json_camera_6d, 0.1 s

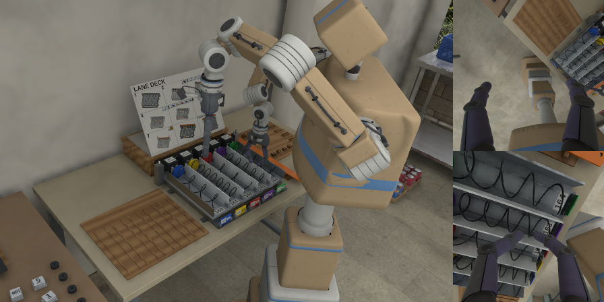R 117 43 1733, -9 83 55, 85 35 -39, 17, tips 0 -17 146, 0 17 147. L -52 -37 1158, -9 83 55, 3 -55 84, 126, tips 0 75 146, 0 -74 147. Base. Camera 1105, 9 -83 -55
{"right": {"position": [0.117, 0.043, 1.733], "rotation": [0.512, -0.437, 0.740, 0.855, 0.347, -0.386], "gripper": 0.017, "thumb": [0.000, -0.017, 0.146], "index": [0.000, 0.017, 0.147]}, "left": {"position": [-0.052, -0.037, 1.158], "rotation": [-0.995, -0.093, -0.023, 0.032, -0.548, 0.836], "gripper": 0.126, "thumb": [0.000, 0.075, 0.146], "index": [0.000, -0.074, 0.147]}, "base": [0.000, 0.000, 0.000]}

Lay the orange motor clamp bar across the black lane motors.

{"right": {"position": [0.117, 0.043, 1.733], "rotation": [0.512, -0.437, 0.740, 0.855, 0.347, -0.386], "gripper": 0.018, "thumb": [0.000, -0.017, 0.146], "index": [0.000, 0.017, 0.147]}, "left": {"position": [-0.052, -0.037, 1.158], "rotation": [-0.995, -0.092, -0.022, 0.032, -0.548, 0.836], "gripper": 0.126, "thumb": [0.000, 0.075, 0.146], "index": [0.000, -0.074, 0.147]}, "base": [0.000, 0.000, 0.000]}
